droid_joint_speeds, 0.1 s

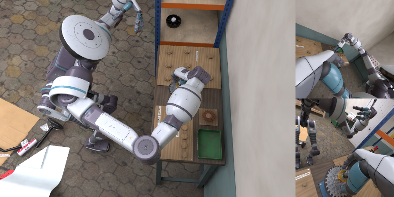R joints 132 32 -86 99 128 -78 -62, 638 33 953, 0 0 -100, -60 80 0, 50, tips 21 23 153, 33 93 155, 9 94 155. L joints 35 54 59 141 141 -88 73, 296 269 1151, -40 -86 -32, -92 35 20, 119, tips 21 14 152, 30 -130 154, 6 -130 154. Torso joints 277. Base. Camera 604 -826 2341, -9 47 -88, 99 14 -2

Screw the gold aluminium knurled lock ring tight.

[0.00, 0.02, 0.01, 0.02, 0.00, 0.00, 0.00, 0.65, 0.000, 0.030, 0.000, 0.000, -0.040, 0.000, 0.000, -0.040, 0.000, 0.01, 0.01, 0.01, 0.01, 0.01, 0.01, 0.01, 0.00, 0.000, 0.000, 0.000, 0.000, 0.000, 0.000, 0.000, 0.000, 0.000, 0.000, 0.000, 0.000, 0.00]
